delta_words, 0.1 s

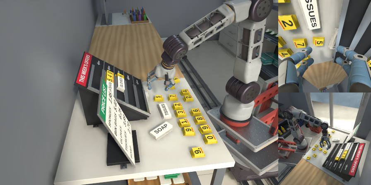R 72 530 871, -23 90 37, -97 -21 -10, 66, tips 18 -41 146, 18 41 147, -18 40 147, -18 -40 147. Base. Camera 629, -2 55 84, 100 4 0

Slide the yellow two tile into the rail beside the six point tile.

R right 47 down 20 near 22 tipnear 1 tipright 7 close 1t500500500i500500500m500500500r500500500 B500500500
